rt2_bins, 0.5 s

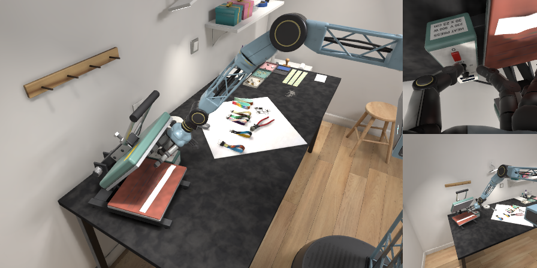R 987 216 129, 53 23 -81, -7 97 23, 25, tips 0 -25 176, 30 125 157, 0 23 178, -30 125 157. Camera 314 1000 1001, 41 -68 -61, -85 -52 0

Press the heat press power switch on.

0 128 128 121 128 128 126 213 128 128 128 128 128 128 128 128 128 128 128 128
